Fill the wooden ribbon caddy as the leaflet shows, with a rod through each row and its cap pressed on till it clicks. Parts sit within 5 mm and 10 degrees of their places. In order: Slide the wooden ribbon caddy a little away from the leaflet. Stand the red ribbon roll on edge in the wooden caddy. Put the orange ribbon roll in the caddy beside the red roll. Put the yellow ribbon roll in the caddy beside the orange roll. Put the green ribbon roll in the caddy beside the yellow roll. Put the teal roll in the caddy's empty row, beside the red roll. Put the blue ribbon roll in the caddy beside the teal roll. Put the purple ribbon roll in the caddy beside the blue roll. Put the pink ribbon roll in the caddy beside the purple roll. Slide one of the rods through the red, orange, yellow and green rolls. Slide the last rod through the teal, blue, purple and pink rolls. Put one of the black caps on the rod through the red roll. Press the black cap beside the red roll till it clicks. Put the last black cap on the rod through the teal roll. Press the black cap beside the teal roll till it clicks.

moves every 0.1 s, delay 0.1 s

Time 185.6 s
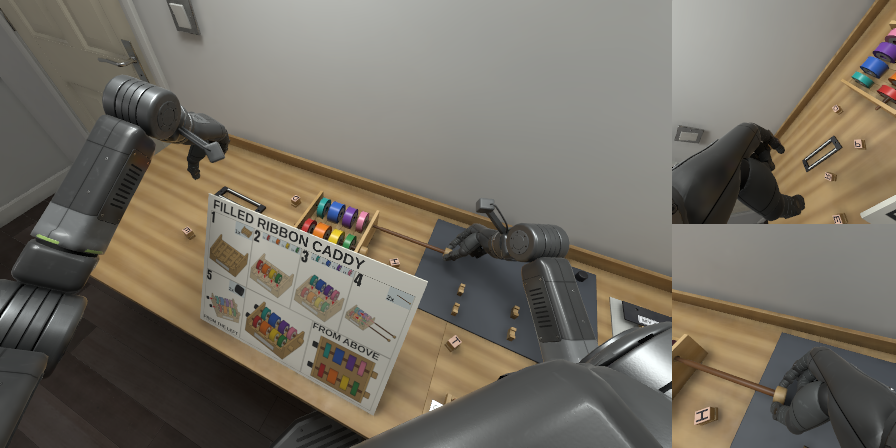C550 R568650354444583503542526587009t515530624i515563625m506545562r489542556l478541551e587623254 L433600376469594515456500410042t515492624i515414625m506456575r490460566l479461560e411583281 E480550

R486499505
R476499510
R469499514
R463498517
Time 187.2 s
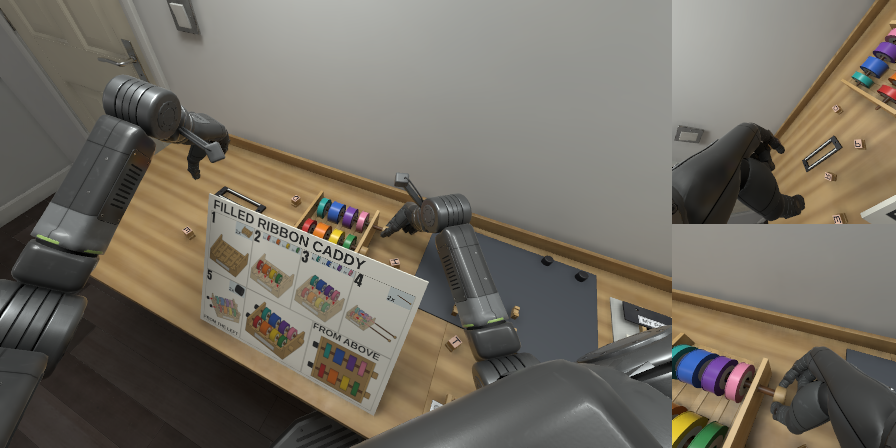C550 R532650371444583503542526587009t515530624i515563625m506545562r489542556l478541551e567627274 L433600376469594515456500410042t515492624i515414625m506456575r490460566l479461560e411583281 E480550

hold
R499498500
R499498500500500499500
R498498500
R496498501
R494498502t500514496r500501500
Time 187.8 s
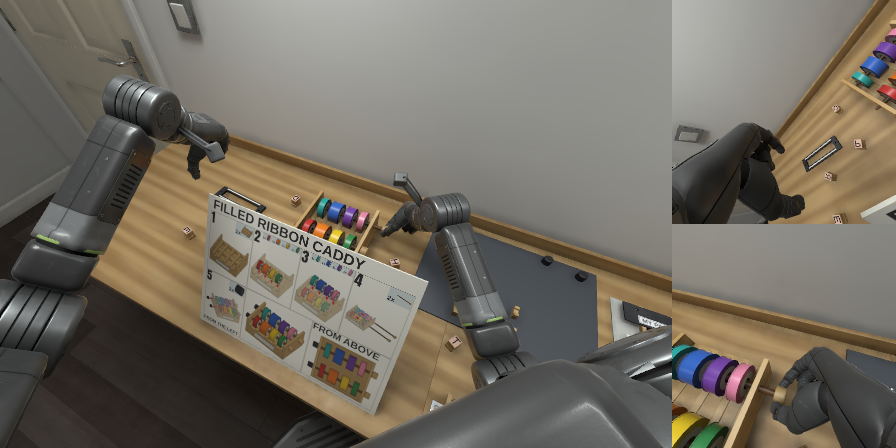C550 R532650372444583503543526587009t515530624i515563625m506545562r489542556l478541551e566627275 L433600376469594515456500410042t515492624i515414625m506456575r490460566l479461560e411583281 E480550

R494499501
R497499500
hold
hold
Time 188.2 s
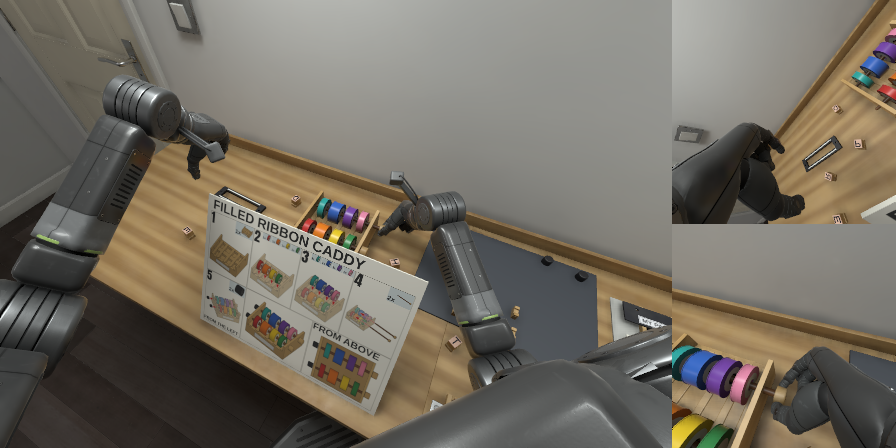C550 R530650372444583503543526587009t514530624i515563625m506545562r490543556l478541551e566627276 L433600376469594515456500410042t515492624i515414625m506456575r490460566l479461560e411583281 E480550

hold
R492498502
R486498505
R486499505
hold
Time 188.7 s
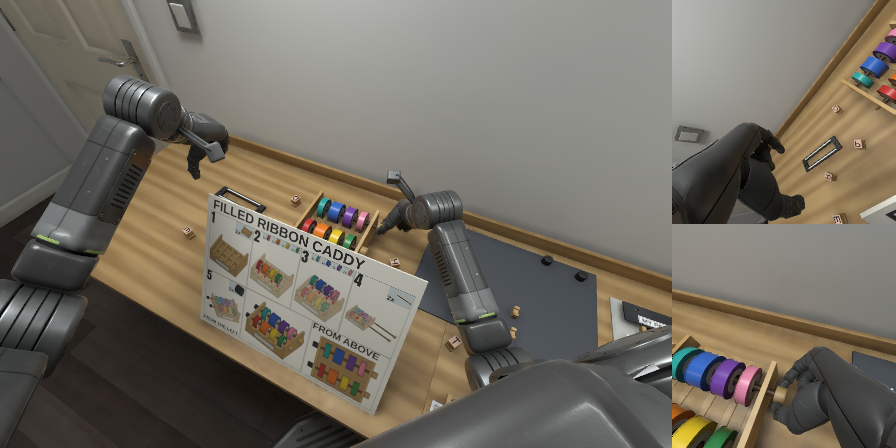C550 R527650374444583503542526587009t514530624i515563625m506545562r490543556l478541551e563627278 L433600376469594515456500410042t515492624i515414625m506456575r490460566l479461560e411583281 E480550

hold
hold
Rt501511497i502490497 L499488491501501502500
Rt500504499i500497499 L498475484503502504500
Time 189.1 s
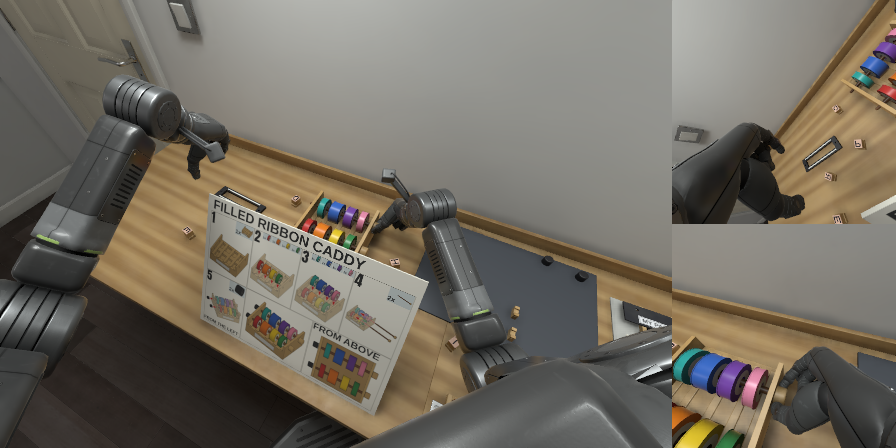C550 R526650374444583503543526587009t514530624i515563625m506545562r490543556l478541551e563627278 L433599375469594515456500410042t515492624i515414625m506456575r490460566l479461560e410583280 E480550

Rt500499500i500501500 L497458474505504508500
R500498498t500498500i500501500 L497447467506506511500
R501498498t500498500i500501500 L497440461508507514500
R503496498t500498500i500502500 L497439460509507515500
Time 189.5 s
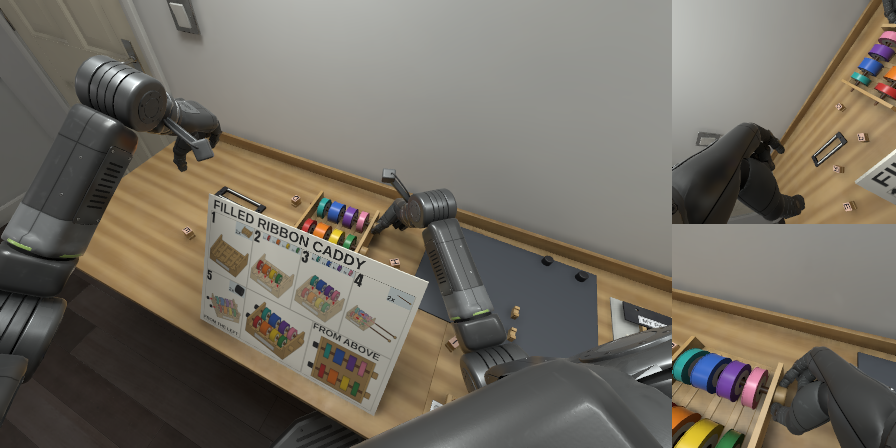C550 R527650374444583503543526587013t514528624i515565625m506545562r490543556l478541551e563627277 L432581365458587525450501413042t515492624i515414625m506456575r490460566l479461560e403579278 E480550

R508487495t500495500i500505500m500499502r500499501l500499501 L497440459509507515500
R515475492502499499500t500495500i500505500m500499506r500500503l501498503 L497442460508507514500
R520461491509493494500t501495500i500504500r500499504l501498505 L497450466507506511500
R522452493518486489500m500500506r500498507 L497462474505504508500
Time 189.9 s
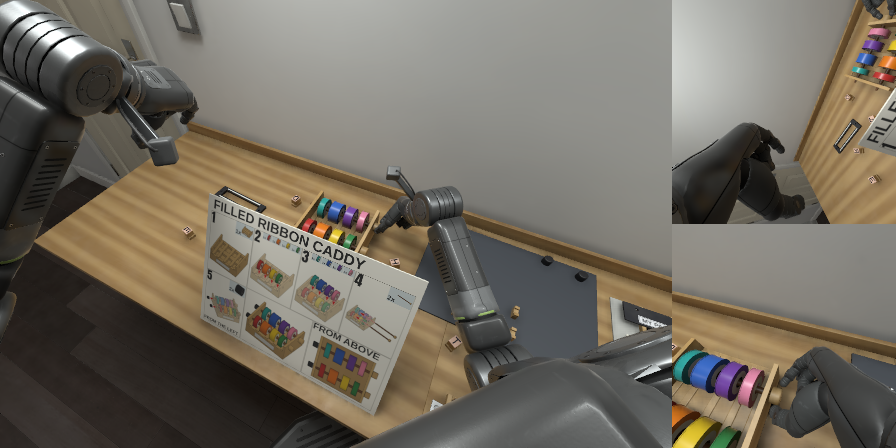C550 R530645372445583504542524588019t514523624i515570625m506544566r490542558l478540553e567626277 L431562353447576537443501418042t515492624i515414625m506456575r490460566l479461560e396572276 E480550

R525449494525480483500i500501500m500500506 L498477485503502505500
R527451495528478481500i500501500m500500505r500499504l500500502
R528452494529477479500r500500502
R528450494529477479500m500500502r500500502l500500502
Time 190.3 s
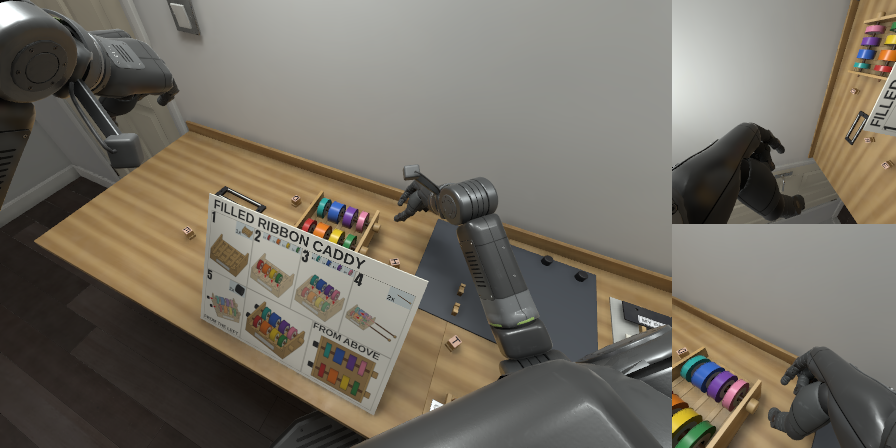C550 R540627371461590520520488597021t515521624i515572625m506544573r490540564l478539557e584622272 L430555348444572542441500419042t515492624i515414625m506456575r490460566l479461560e395569276 E480550

R526447493529478479500
R524446492529479479500l501500502 L499499498
R520452492525482482500
R516461494519486486500 L499499498
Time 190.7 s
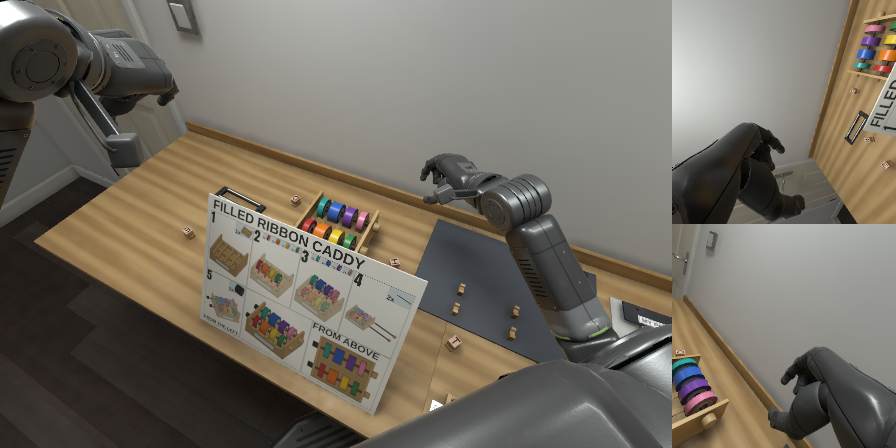C550 R551607370477587544485452586022t515521624i515572625m506543574r490540566l479539559e603611266 L430555348444572541441500419042t515492624i515414625m506456575r490460566l479461560e395569276 E480550

R509476497511492492500
hold
hold
R499499499
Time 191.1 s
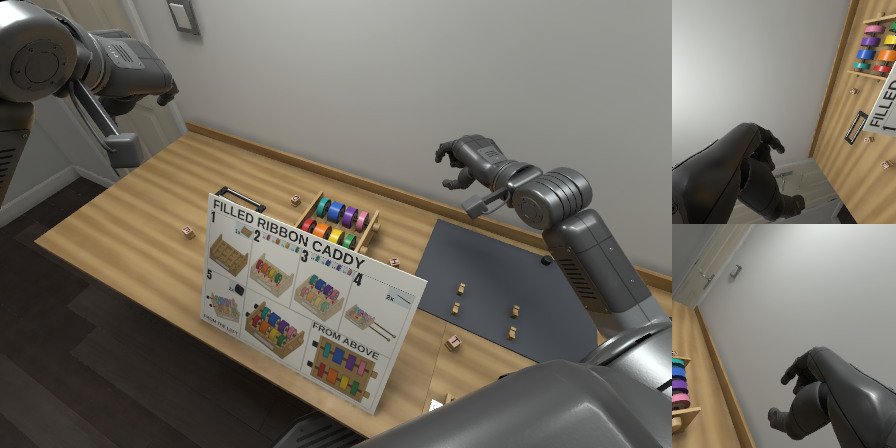C550 R554599370480582554471443577022t515521624i515572625m506543574r490540566l479539559e608607265 L430555348444572541441500419042t515492624i515414625m506456575r490460566l479461560e395569276 E480550

hold
hold
hold
L498499498
hold
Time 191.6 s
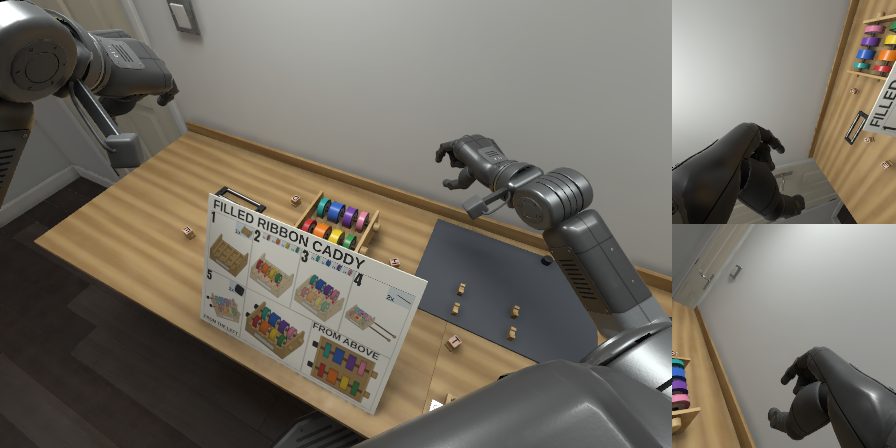C550 R554599369480582554472443577022t515521624i515572625m506543574r490540566l479539559e608607265 L430555348444572541441500419042t515492624i515414625m506456575r490460566l479461560e395569276 E480550

hold
hold
hold
B500500497
B500500491
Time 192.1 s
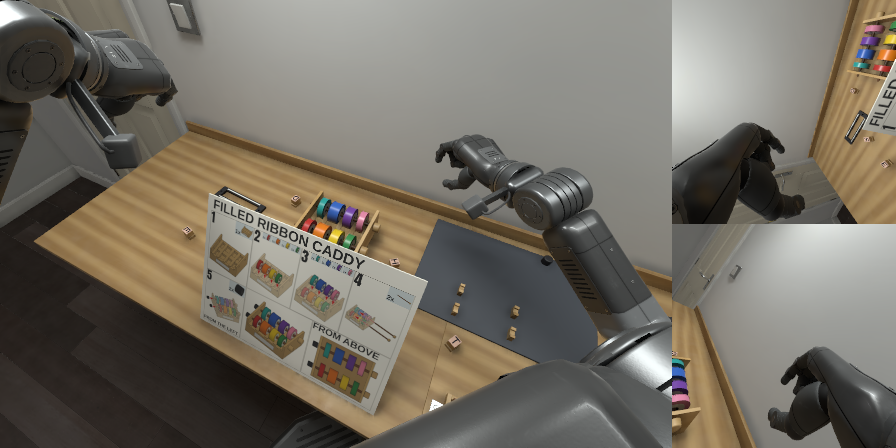C550 R554599369480582554472443577022t515521624i515572625m506543574r490540566l479539559e608607265 L429555348444572541441500419042t515492624i515414625m506456575r490460566l479461560e394569276 E480550

B499499484
B499499477
L499499498 B499499470
B499499463
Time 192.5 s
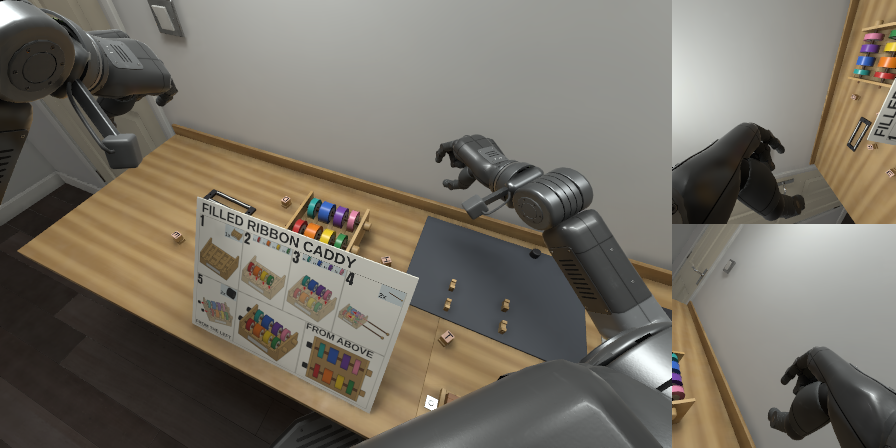C550 R554599369480582554472443577022t515521624i515572625m506543574r490540566l479539559e607607266 L429554348444572541441500419042t515492624i515414625m506456575r490460566l479461560e394569274 E480550

B499498456
B498498450
B498498444
B498498439
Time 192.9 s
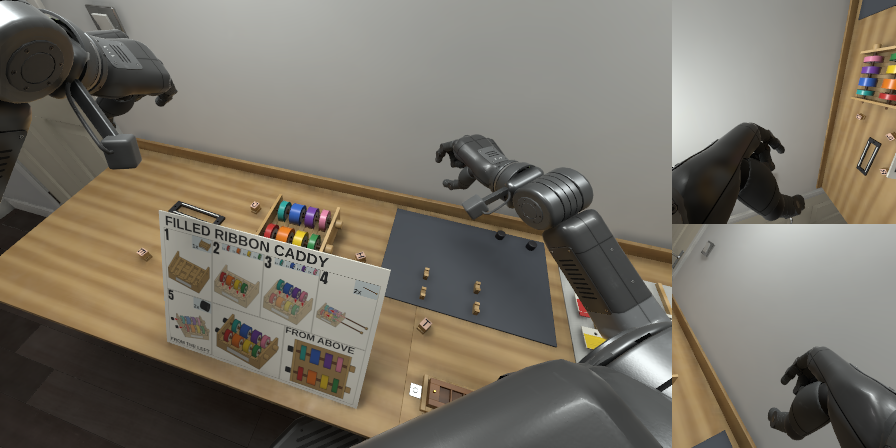C550 R554599369480582554472443577022t515521624i515572625m506543574r490540566l479539559e607607267 L429555348444572541441500419042t515492624i515414625m506456575r490460566l479461560e393569273 E480550

B498498433
B498497430
B498497425
B497497421
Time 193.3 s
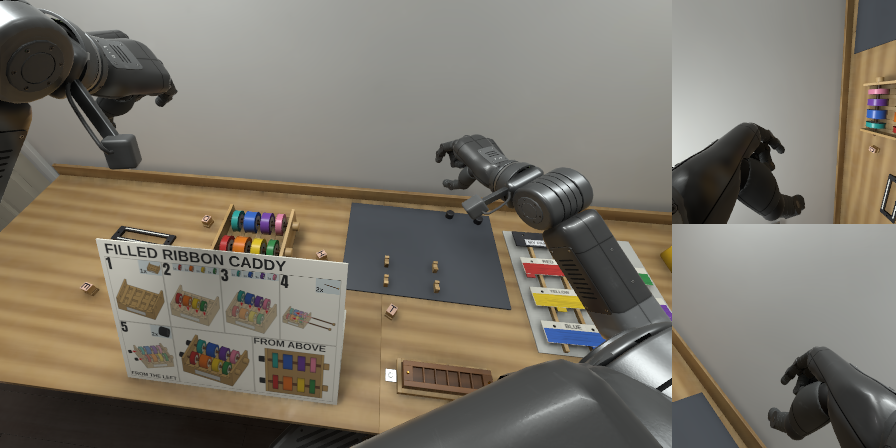C550 R554599369480582554472443577022t515521624i515572625m506543574r490540566l479539559e608607265 L429555348444572541441500419042t515492624i515414625m506456575r490460566l479461560e394569276 E480550

B497497417
B497497415
B497497412
B497497411
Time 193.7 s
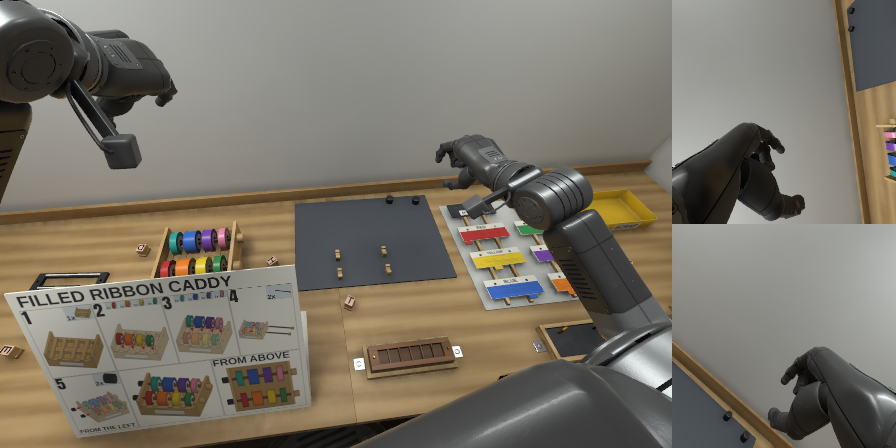C550 R554599369480582554472443577022t515521624i515572625m506543574r490540566l479539559e608607264 L429555348444572541441500419042t515492624i515414625m506456575r490460566l479461560e394569276 E480550

B497497410
B497497410
B497497410
B497497411
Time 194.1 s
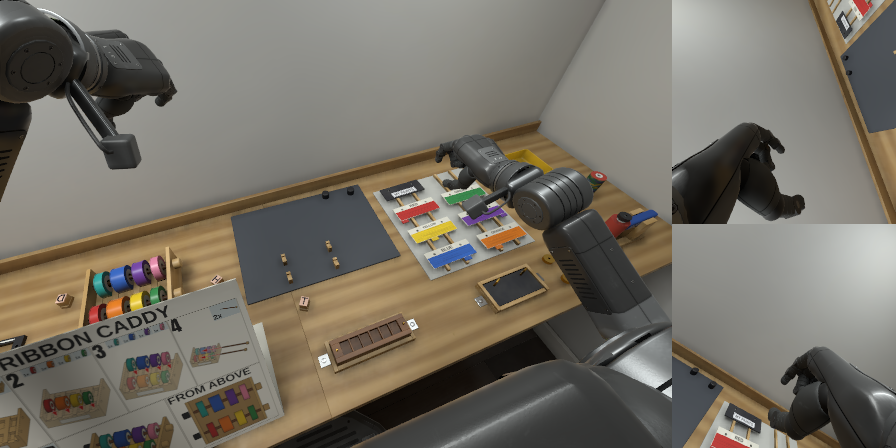C550 R554599369480582554472443577022t515521624i515572625m506543574r490540566l479539559e606607268 L429555348444572541441500419042t515492624i515414625m506456575r490460566l479461560e393569272 E480550

B497497411
B497497416
B497497417
B498497420
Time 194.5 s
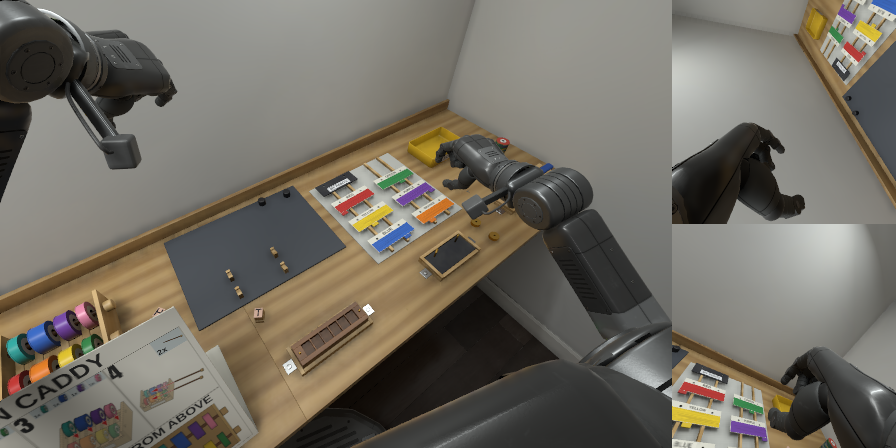C550 R554599369480582554472443577022t515521624i515572625m506543574r490540566l479539559e607607268 L429555348444572541441500419042t515492624i515414625m506456575r490460566l479461560e393569273 E480550

B498497424
B498497428
B498497433
B498498438
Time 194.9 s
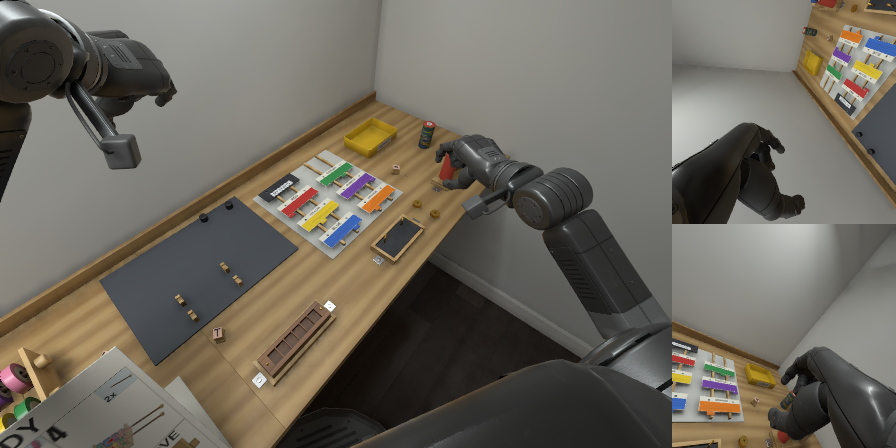C550 R554599369480582554472443577022t515521624i515572625m506543574r490540566l479539559e608607264 L429555348444572541441500419042t515492624i515414625m506456575r490460566l479461560e394569276 E480550

B498498442
B498498448
B498498455
B499499462
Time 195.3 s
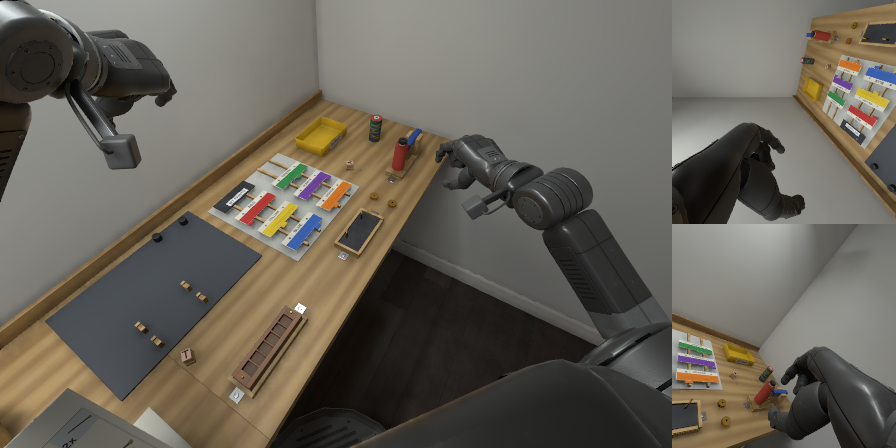C550 R554599369480582554472443577022t515521624i515572625m506543574r490540566l479539559e608607265 L429555348444572541441500419042t515492624i515414625m506456575r490460566l479461560e394569276 E480550

B499499468
B499499475
B499499482
B500500489
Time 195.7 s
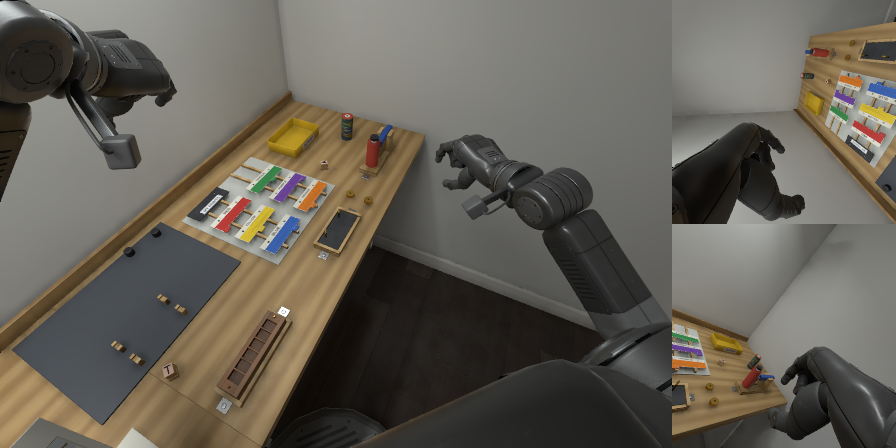C550 R554599369480582554472443577022t515521624i515572625m506543574r490540566l479539559e608607265 L429555348444572541441500419042t515492624i515414625m506456575r490460566l479461560e394569276 E480550

hold
hold
hold
hold
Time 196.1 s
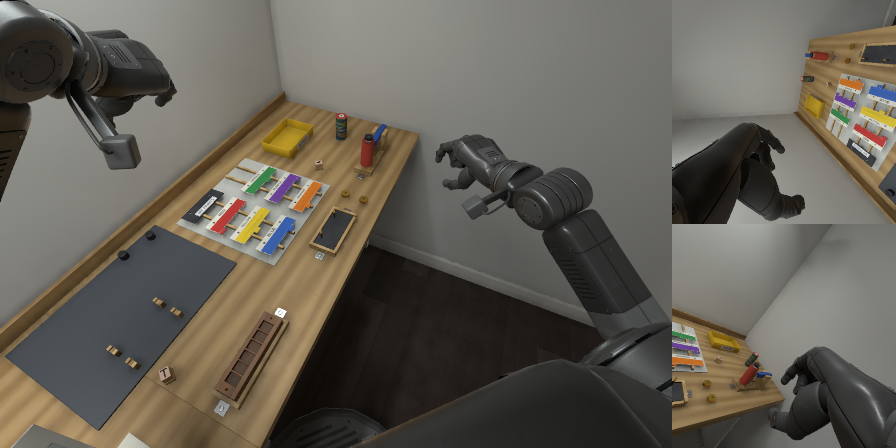C550 R554599369480582554472443577022t515521624i515572625m506543574r490540566l479539559e608607265 L429555348444572541441500419042t515492624i515414625m506456575r490460566l479461560e394569276 E480550

hold
L496510500502494506500t500498500i500501500
L491523501504489513500t500493500i500507500
L486543501506484519500t500488500i500512500
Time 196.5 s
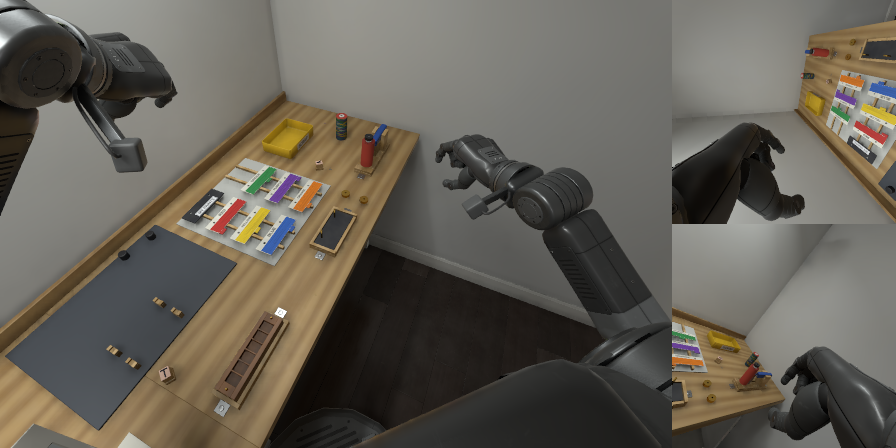C550 R554599369480582554472443577022t515521624i515572625m506543574r490540566l479539559e608607265 L428558348437567539446498416039t515490624i515416625m506456575r490460566l479461560e394570275 E480550

L481555501507484521500t500489500i500512500
L473564500508488520500t500497500i500505500m500500499
L465563500509494517500t502478495i503523494m500500497r500500498l500500498
L457559499509500512500t500499500i500503500m500501500r499500500l501500500
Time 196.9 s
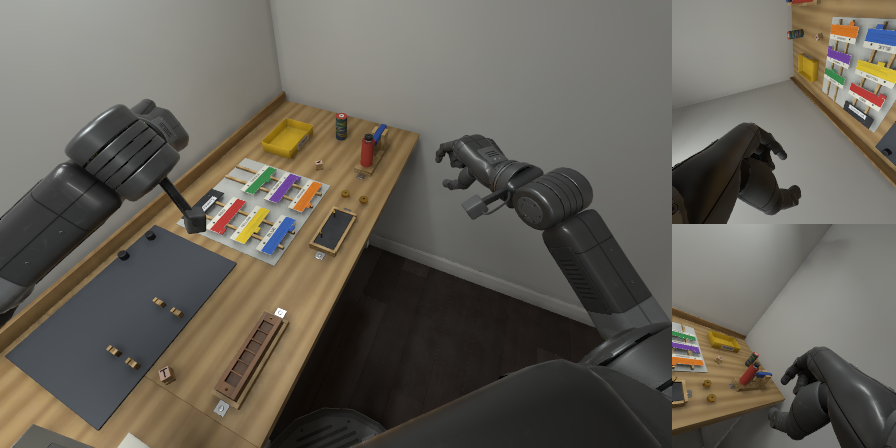C550 R554599369480582554472443577022t515521624i515572625m506543574r490540566l479539559e607607264 L418579348417545533461495408019t516477624i516431625m506456573r490460566l479461559e390581267 E480550

L452554499508505507500t500496500i500504500m500500501r500499500e469518447
L448549501506509503500t499508502i498490503r500500501l500500501
L446546503505511501500i499495501
L445546505503511499500
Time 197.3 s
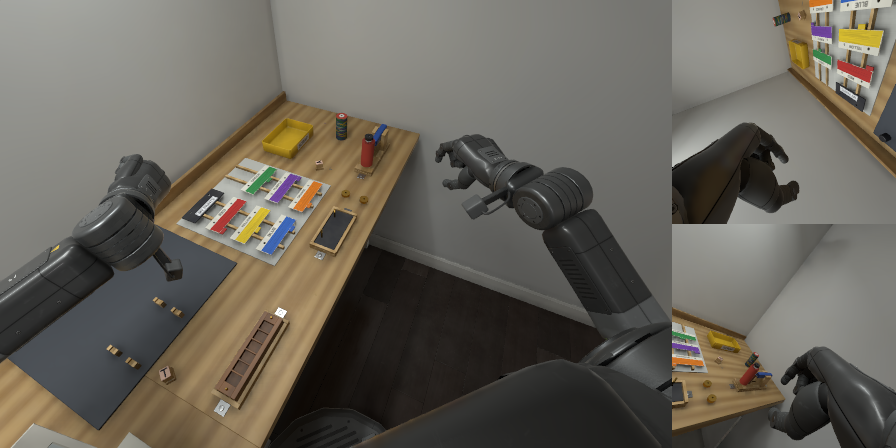C550 R554599370480582554472443577022t515521624i515572625m506543574r490540566l479539559e608607265 L400598349417536543454500411018t515477624i515430626m506456574r490460566l479461560e380586247 E480550

L445546506502511497500
L447548508500511495500
L450549509498510493500
L454551511496508492500
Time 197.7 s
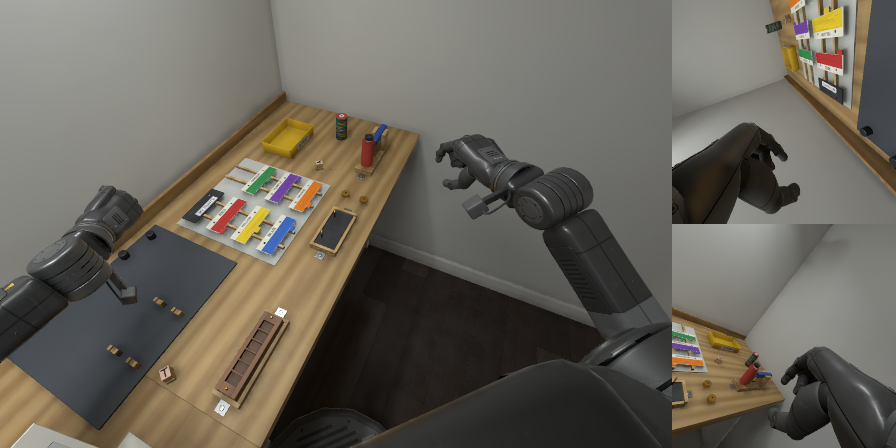C550 R554599370480582554472443577022t515521624i515572625m506543574r490540566l479539559e608607265 L381616353426540554442503418020t515478625i515429626m506456574r490460566l478461560e375586235 E480550

L458554512494507491500
L465558512492505490500
L472557512490503489500
L482549509489501489500
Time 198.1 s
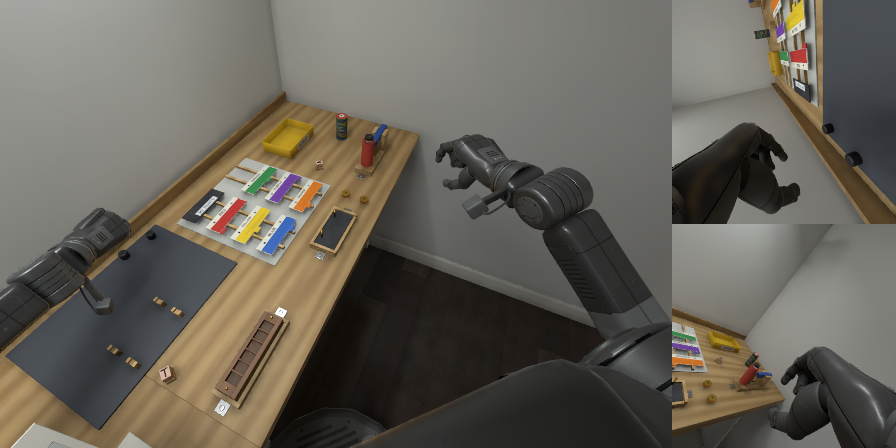C550 R554599370480582554472443577022t515521624i515572625m506543574r490540566l479539559e608607265 L367638357435554554437503422020t515478625i515429626m506456574r490460566l478461560e377586240 E480550

L488537506489500491500
L494520502493499495500
hold
L500501499499500499500
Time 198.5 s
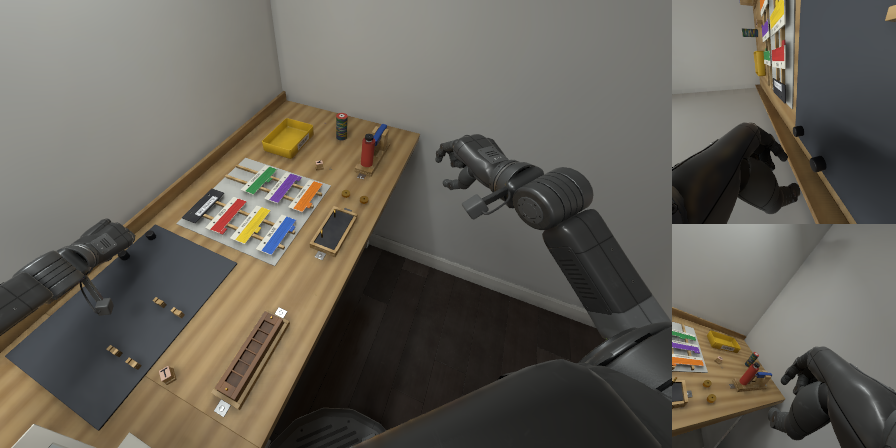C550 R554599369480582554472443577022t515521624i515572625m506543574r490540566l479539559e608607264 L364649358440564548438500421020t515478625i515429626m506456574r490460566l478461560e378581247 E480550

hold
hold
hold
L500507500
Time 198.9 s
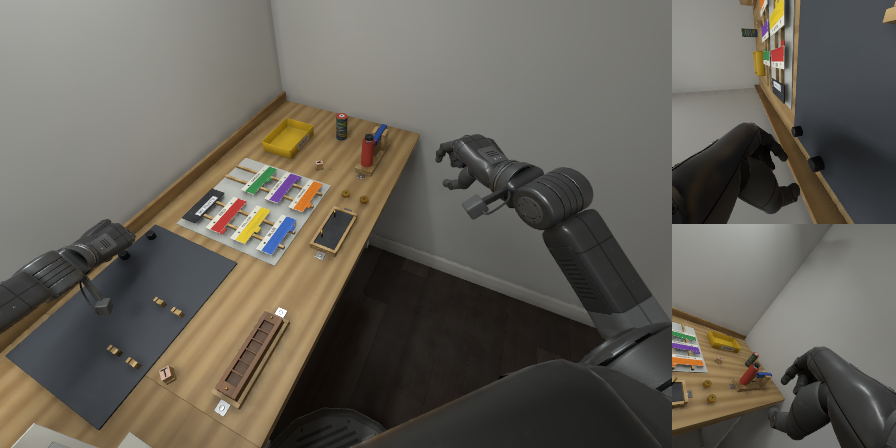C550 R554599369480582554472443577022t515521624i515572625m506543574r490540566l479539559e608607265 L364649358440564548438500422020t515478625i515429626m506456574r490460566l478461560e378581248 E480550

L500516500
L500523499
L499522499
L500517499
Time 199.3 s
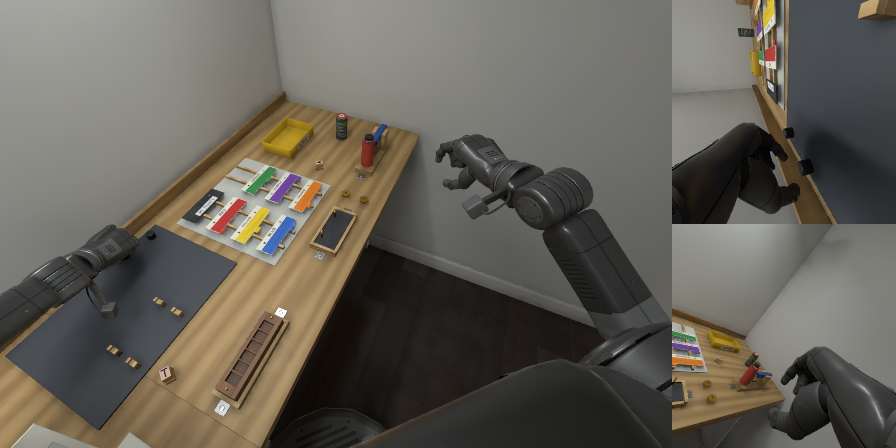C550 R554599369480582554472443577022t515521624i515572625m506543574r490540566l479539559e608607265 L364656358440565548438500422020t515478625i515429626m506456574r490460566l478461560e381585249 E480550

L499512500t500495500i500504500
L500507500t500493500i500506500
L500503500i500506500
L500501499t500494500i500506500
